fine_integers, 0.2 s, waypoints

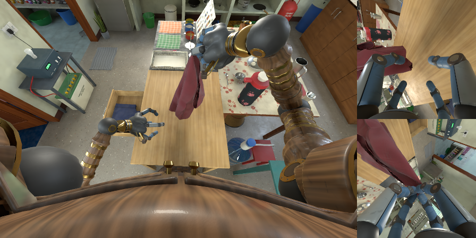R 582 -66 715, 65 42 -63, 64 12 75, 5, tips 0 -10 175, 12 -3 176, 2 15 174, -10 0 175. L 420 156 337, 39 -60 -70, -88 -2 -47, 89, tips 0 55 179, 54 0 179, 0 -54 179, -55 0 179. Base. Camera 96 2 1077, 44 2 -90, 4 -100 0
58241,-6602,71546,15041,20961,11483,511,0,-1014,17514,1162,-264,17593,205,1457,17405,-1016,-28,17500,41986,15631,33695,18277,-21250,11686,8933,0,5454,17885,5403,0,17853,2,-5440,17877,-5476,3,17865,0,0,0

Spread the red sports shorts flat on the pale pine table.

58121,-7008,71655,16495,20346,11669,0,0,200,16729,-1136,23,16068,10,-482,16194,1129,21,16018,42665,14789,34596,17770,-20908,12855,8963,0,5500,17916,5447,0,17861,2,-5485,17885,-5520,3,17873,-5,2,1
